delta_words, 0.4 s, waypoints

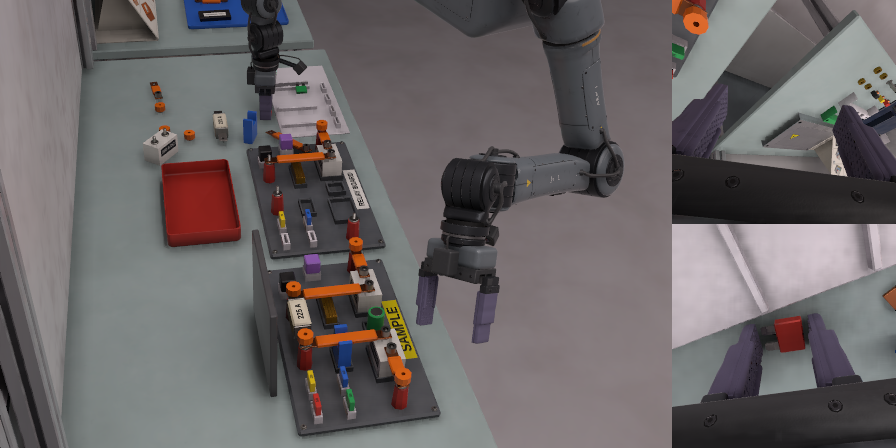R -129 1085 1852, 0 100 0, 1 0 -100, 42. L 209 861 872, -7 86 -51, 67 -34 -66, 94. Base. Camera 1098, 3 61 79, 100 -5 0

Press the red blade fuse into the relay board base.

R up 2 tipaway 0 close 19 B500500500
